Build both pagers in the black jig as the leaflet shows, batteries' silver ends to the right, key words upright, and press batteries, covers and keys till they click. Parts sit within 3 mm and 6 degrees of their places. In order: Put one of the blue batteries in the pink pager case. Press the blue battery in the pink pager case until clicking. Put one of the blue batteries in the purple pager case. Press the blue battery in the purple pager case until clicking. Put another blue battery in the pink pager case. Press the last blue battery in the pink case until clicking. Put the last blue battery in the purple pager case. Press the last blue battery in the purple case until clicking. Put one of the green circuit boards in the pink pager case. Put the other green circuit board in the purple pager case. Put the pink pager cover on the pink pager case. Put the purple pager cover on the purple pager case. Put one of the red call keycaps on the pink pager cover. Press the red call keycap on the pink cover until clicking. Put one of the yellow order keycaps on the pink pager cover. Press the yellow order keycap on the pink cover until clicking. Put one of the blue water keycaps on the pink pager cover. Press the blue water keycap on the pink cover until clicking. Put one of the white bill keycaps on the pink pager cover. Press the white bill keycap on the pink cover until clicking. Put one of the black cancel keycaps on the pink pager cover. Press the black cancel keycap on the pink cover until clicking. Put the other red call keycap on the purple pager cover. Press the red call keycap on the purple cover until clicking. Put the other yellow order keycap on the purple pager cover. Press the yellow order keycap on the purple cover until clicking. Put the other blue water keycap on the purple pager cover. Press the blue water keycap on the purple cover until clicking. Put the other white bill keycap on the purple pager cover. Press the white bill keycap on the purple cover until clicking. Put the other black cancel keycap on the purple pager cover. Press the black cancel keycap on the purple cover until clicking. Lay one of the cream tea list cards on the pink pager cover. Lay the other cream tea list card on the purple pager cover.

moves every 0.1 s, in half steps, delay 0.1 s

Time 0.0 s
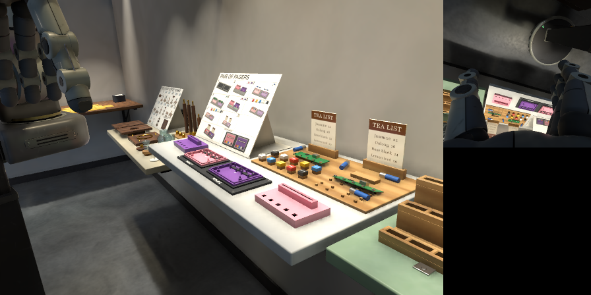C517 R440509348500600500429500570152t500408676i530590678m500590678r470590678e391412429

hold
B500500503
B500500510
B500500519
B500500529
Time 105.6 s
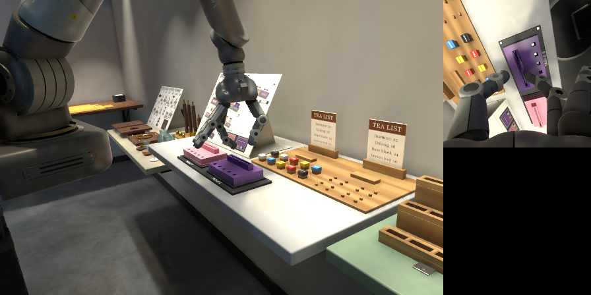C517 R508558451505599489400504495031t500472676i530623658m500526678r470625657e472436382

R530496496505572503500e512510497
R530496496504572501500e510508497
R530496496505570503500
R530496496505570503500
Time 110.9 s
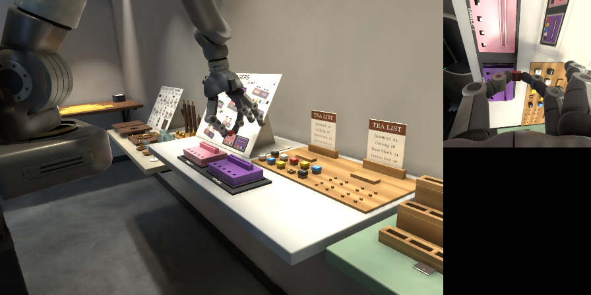C517 R497555476511599506586487549015t500478675i530600674m500517678r470596676e455423405

R410500563i500496502e483498536
R409500561e487500535
R409504559e487502541
R413512558e490508546
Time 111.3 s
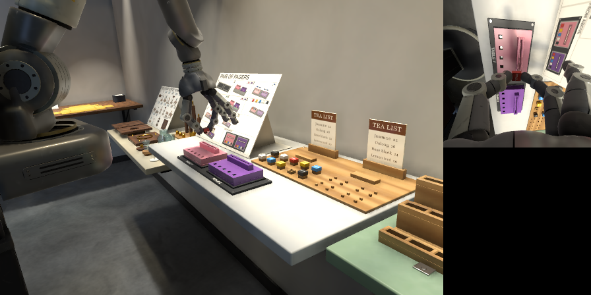C517 R477555490511599506586487549015t500478675i530596676m500517678r470595676e450422414

R434530546
R469554521
R495562504
R501548498
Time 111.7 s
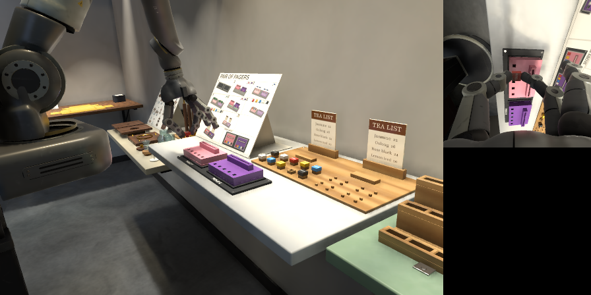C517 R463562499511599505586487549015t500478675i530595676m500517678r470595676e450425424

R499528498
R502512499
R502504499500502500500
hold
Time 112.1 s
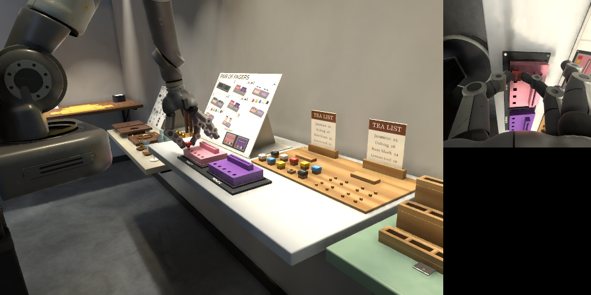C517 R463569499511599506586488549015t500478675i530595676m500517678r470595676e453428428

hold
hold
R500502500501500502500
R501504502499500504500
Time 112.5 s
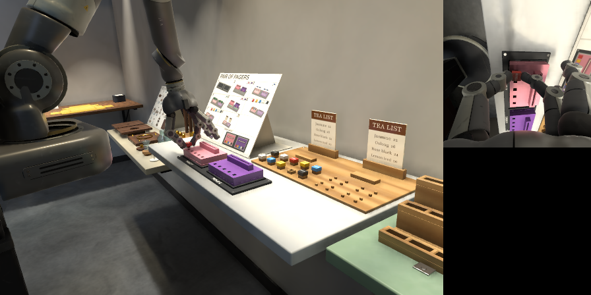C517 R463569499511599506587488548015t500478675i530595676m500517678r470595676e453428428

R502506501
R502506499499500502500
R500506500
R500508500
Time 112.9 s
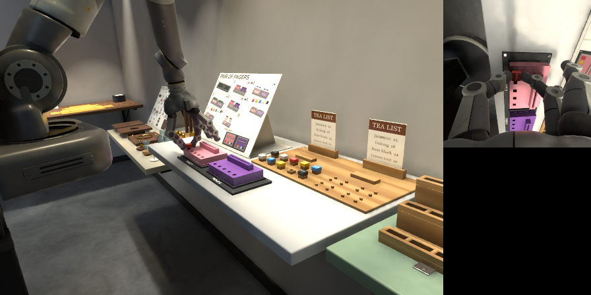C517 R463571499508600505587490548015t500478675i530595676m500517678r470595676e455430428

R500506500
hold
hold
Rt500503499m500495499
Rt500499500m500499500
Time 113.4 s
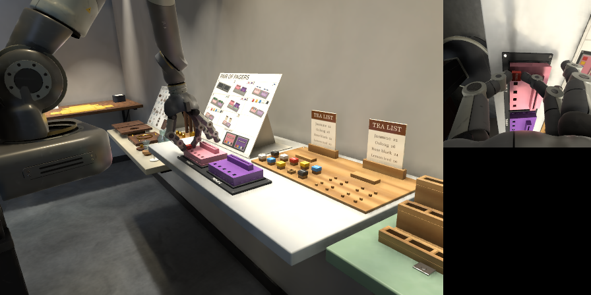C517 R463572499508600505587490548015t500478675i530595676m500517678r470595676e455430429

Rt500498500m500502500
R500502500t500497500m500503500
Rt500496500m500504500
Rm500504500
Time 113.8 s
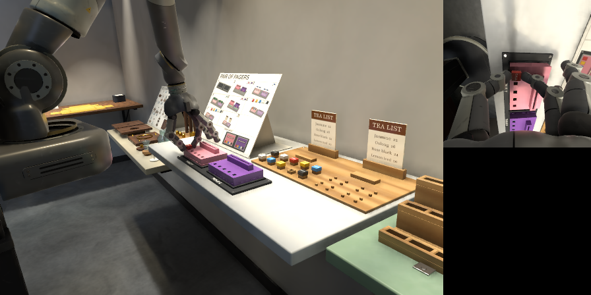C517 R463572499508600505587490548019t500476675i530595676m500518678r470595676e455430429

Rt500498500m500504500
Rt500501500m500504500
R500488500
R500464500
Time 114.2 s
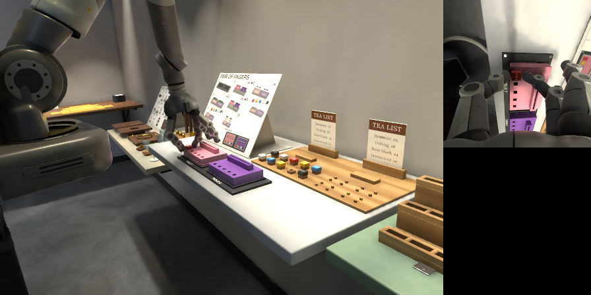C517 R463572499508600505587490548025t500473676i530595676m500522677r470595676e455430429

R510460506505500495500t500500501i500513493m500502500r500513493
R529478513508500483500t500499500i500517491r500517491e478484496
R530506517508500483500i500519489r500517490
R515524510506500490500t500499500i500515490r500515490
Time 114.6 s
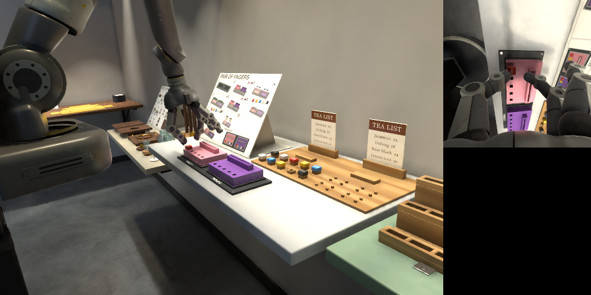C517 R466565501514599508586484548027t500474676i530604672m500524678r470604671e451427426

R503532503i500509493r500513490
R502536499i500506495
R505540503t500495502i500505496r500506495
Rt500493504
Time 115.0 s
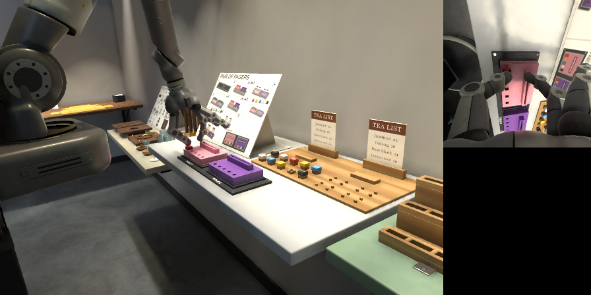C517 R467568501517598510585480548023t500479672i530618663m500525678r470621660e451428429

Rt500490506i500505496
Rt500488508i500505496m500500501
Rt500486508i500503497
R512518505t500484509
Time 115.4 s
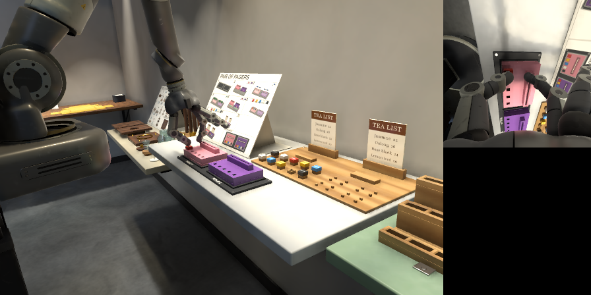C517 R466569501516598509586481548020t500481671i530622659m500524678r470623658e452428429

R512492505t500483508i500502498
R511464503t500483507
R509436495t500487505
R524424481t500500499i500504496r500501499
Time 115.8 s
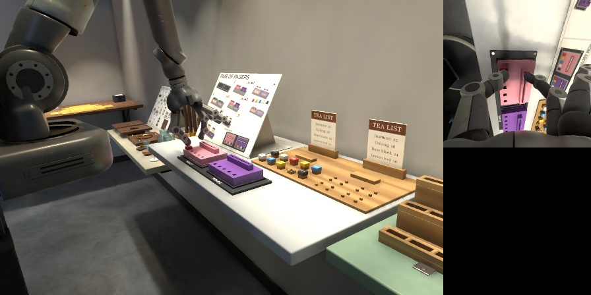C517 R469565502517598509586481548033t500468679i530621660m500524678r470623658e450426427

R550438463500500500500t500507497i500504496
R574460452499500502500t500509496r500501499e507486444
R584478445499500504500t500507497i500503497
R585488442499500504500
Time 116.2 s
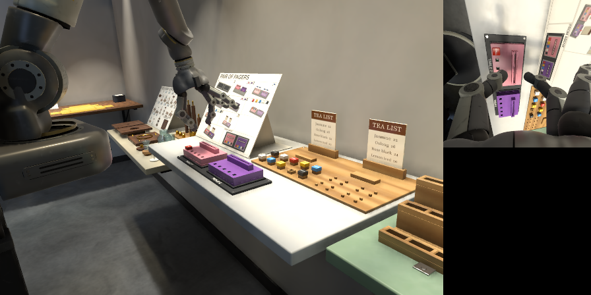C517 R478552495518598510585480548032t500469678i530621660m500524678r470624657e447421415

R585494442497500503500r500501500
R587498442i500503497
R587500442499500502500
R587502440499500502500e536516465
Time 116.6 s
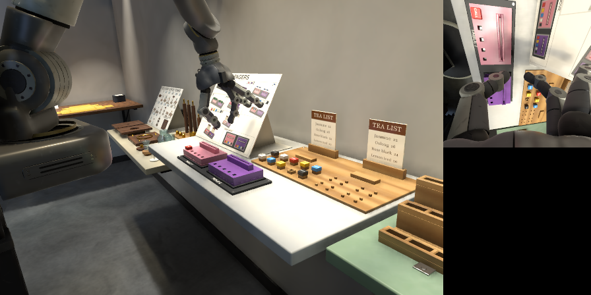C517 R497550482515598509586483548028t500473676i530620661m500524678r470625656e451421407

R587504440499500502500i500503497e538520466
R585512442499500502500e540524472
R584520443497502503500i500503497e543528475
R578534446i500503497e548534480
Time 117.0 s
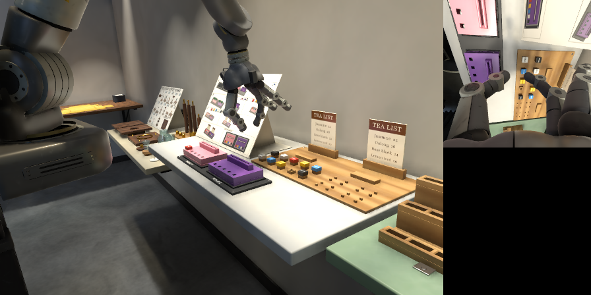C517 R516551469512599508586485549028t500473676i530619662m500524678r470625657e460426399

R570550453498500501500i500503497
R556560461i500503497
R537564475
R520562488i500505496
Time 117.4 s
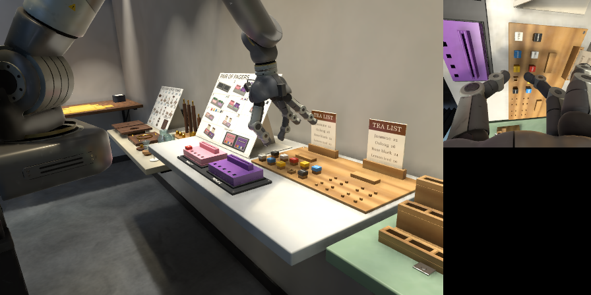C517 R531561459510599506586488549028t500473676i530616664m500524678r470625657e471434395

R507558496
R502550499500500500500
R500538500i500505496
R500524500i500505496
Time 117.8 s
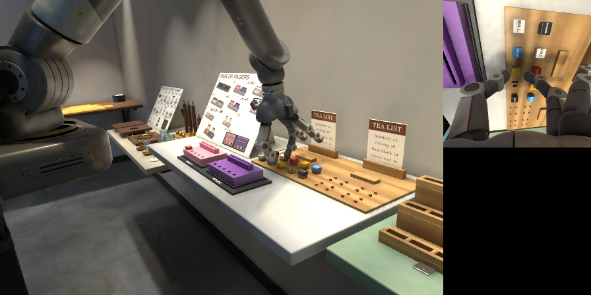C517 R534574457510599506587488549028t500473676i530620661m500524678r470625657e477440397

R498512501
R498504501
hold
hold
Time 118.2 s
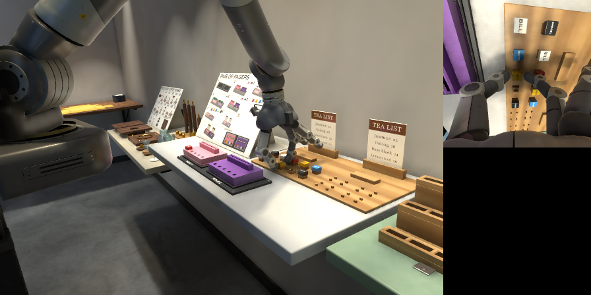C517 R534577457510599506587488549028t500473676i530624657m500524678r470625657e479442398

Rt500504500m500495500
Rt500505500m500494500
Rt500505500
Rt500505500m500494500
Rt500505500m500494500
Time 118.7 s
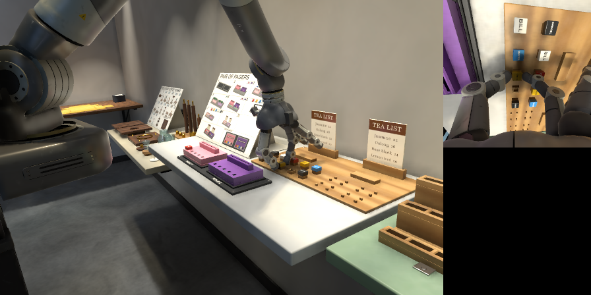C517 R534577457511599506587488549020t500477676i530625657m500520678r470625657e479442398

Rt500501500m500497499
Rt500504498i500497503m500493496r500498502
Rt500506497i500493506m500489495r500493506
R500496500t500507497i500493506r500492507
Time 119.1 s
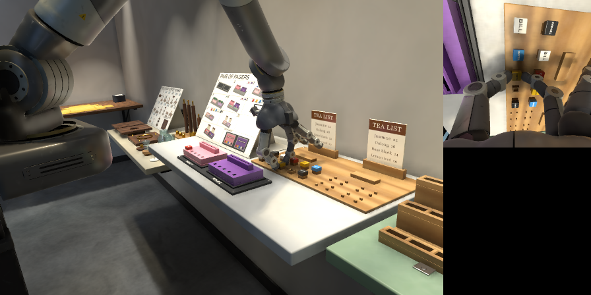C517 R534577457511599506586488549016t500478676i530624658m500518678r470624657e479442398

R498478501i500492506r500492507
R496456501t500507498i500492506r500492506
R487440506i500492506r500491506e471470487
R478432510i500492505r500493505e464464490
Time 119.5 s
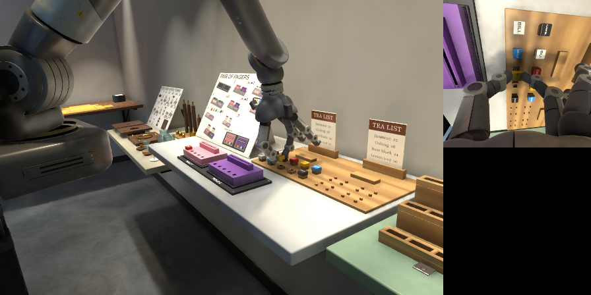C517 R533571458511599506586488549015t500479676i530614666m500517678r470614666e476439397

R464426519i500492505r500492505e455458496
R449426527i500492505r500492505e449456502
R435436535i500492505r500495503e446458509
R423450543i500493504r500496502e448462513
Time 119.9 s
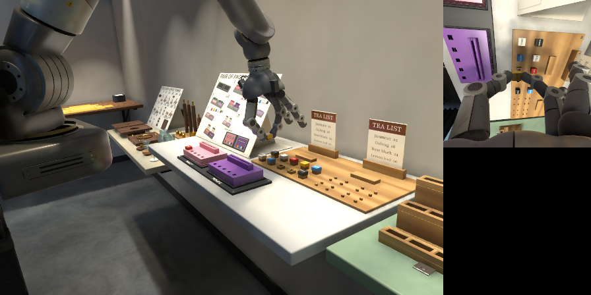C517 R524555462511599506586487549015t500479676i530605672m500517678r470605672e466430396

R415468545
R409484547r500497501
R408494549i500498501r500496502
R408498551
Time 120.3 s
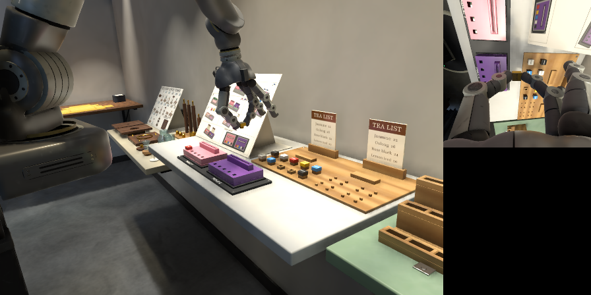C517 R505549472511599506586487549015t500479676i530599675m500517678r470601674e455423400

R408502549i500498501r500496502
R408506549e478492525
R408514549e487498529
R411526546e493504535
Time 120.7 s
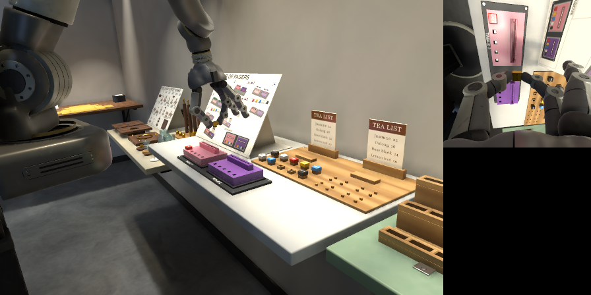C517 R485549483511599506586487549015t500479676i530598675m500517678r470597676e448420407

R422544541i500499500r500498501e506512542
R435556535
R455560523
R473556514i500498501
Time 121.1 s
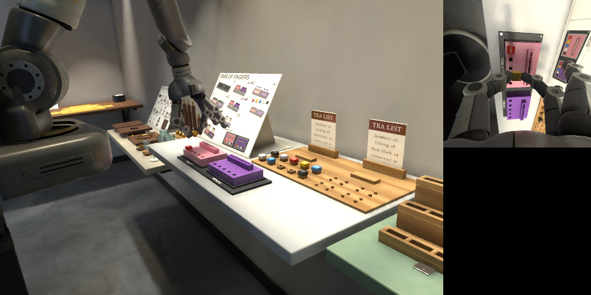C517 R469560492511599506587488549015t500479676i530596676m500517678r470596676e449422416

R487544506
R494532502
R498518501
R500508500
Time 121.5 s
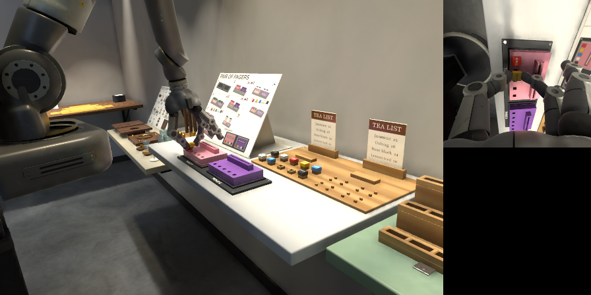C517 R466569493510599506587488549015t500479676i530595677m500517678r470595676e452426423

hold
hold
hold
R500502500499500502500
R500504500499500504500
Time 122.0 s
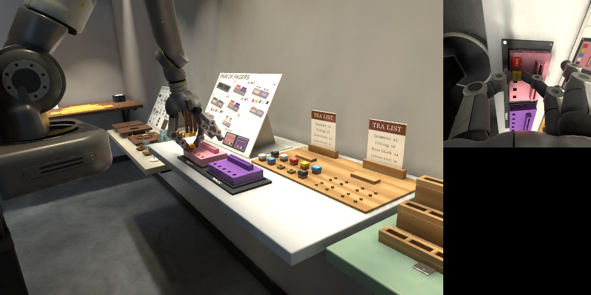C517 R466569493510599506587488549015t500479676i530595677m500517678r470595676e452426424

R502506501499500504500
R502506501499500502500
R500508500
R500508500
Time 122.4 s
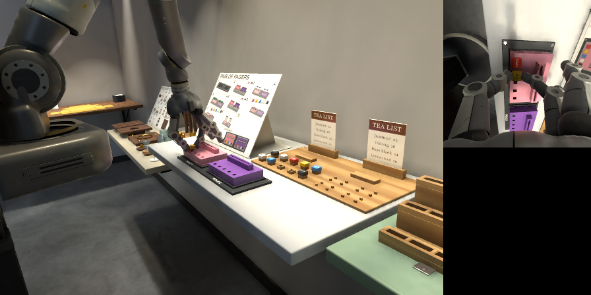C517 R466570493508600505587491549015t500479676i530595677m500517678r470595676e455428424

hold
R500502500
hold
hold
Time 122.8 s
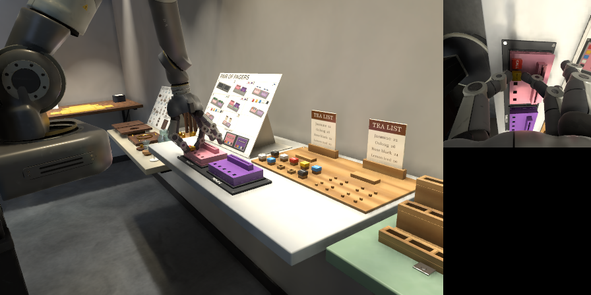C517 R466572493508600505587491549015t500479676i530595677m500517678r470595676e455428425

hold
Rt500504499m500495499
Rt500499500m500499500
Rt500498500m500502500
Rt500497500m500503500
Rt500497500m500504500
Rt500496500m500504500
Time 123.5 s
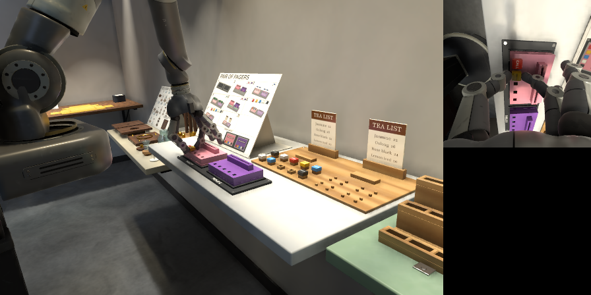C517 R466572493508600505587491549019t500477676i530595677m500519678r470595676e455428425

Rt500498500m500504500
Rm500503500
hold
Ri500515492r500514492
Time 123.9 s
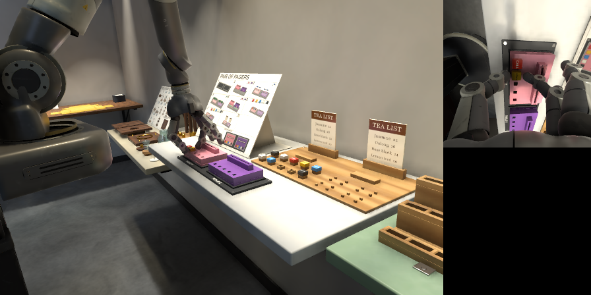C517 R466572493508600505587491549026t500474676i530595677m500523678r470595676e455428425

R500488500i500518490m500501500r500517490
R500464500i500519489r500517490
R509460504503500495500i500515490r500516489
R527478513508500483500i500511491r500514490
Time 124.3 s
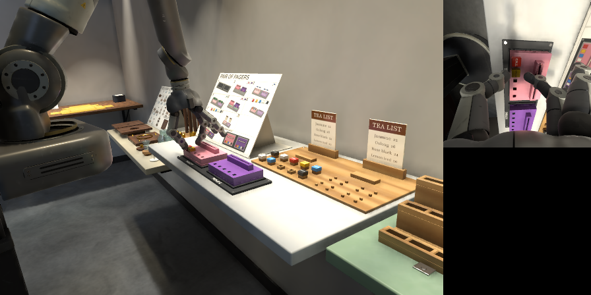C517 R467567493508599506587490549027t500474676i530613666m500524678r470612667e454427423

R528504517509500481500r500510492
R516524512i500505496r500506495
R505532503e514514521
R504536499t500498500i500505496e516516520
